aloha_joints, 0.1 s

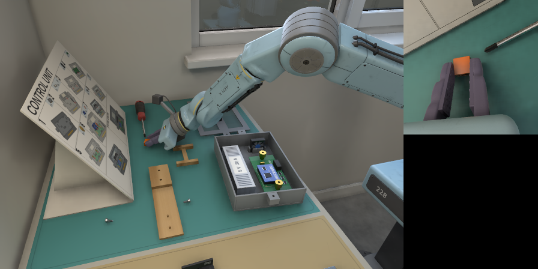R joints 20 65 -25 82 128 42 38, 708 -385 16, 81 -25 -53, -30 -95 -1, 19. Torso joints 515. Base. Camera 739 308 495, -21 -80 -57, -97 25 1
[0.343, 1.142, -0.442, 1.436, 2.230, 0.737, 0.668, 0.26, 0.515, 0.000, 0.000, 0.000]

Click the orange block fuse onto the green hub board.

[0.367, 1.083, -0.415, 1.454, 2.109, 0.754, 0.693, 0.00, 0.515, 0.000, 0.000, 0.000]
